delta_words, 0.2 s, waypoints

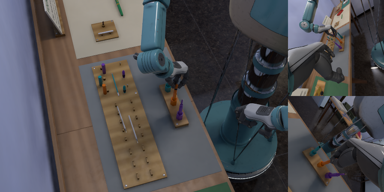R 113 967 726, 5 100 -4, 84 -2 54, 0, tips 17 39 124, 20 44 123, 4 55 125. L 321 892 507, 0 100 0, 78 0 -62, 29, tips 16 -17 107, 16 -77 108, 6 -44 75. Base. Camera 1097, 0 82 57, 100 0 0

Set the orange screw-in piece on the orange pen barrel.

R left 1 down 2 near 1 tipaway 1 ccw 14 tipleft 2 open 1t500508497i500499499m501495498 L right 0 open 1t500501500i500500500m500500499 B500500500
